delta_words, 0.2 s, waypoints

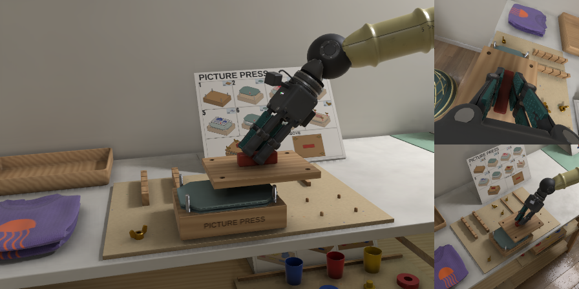R 66 224 792, -66 75 -12, -18 0 98, 22. Base. Camera 376, -1 26 97, 100 4 0

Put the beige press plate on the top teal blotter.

R left 20 close 22 B500500500
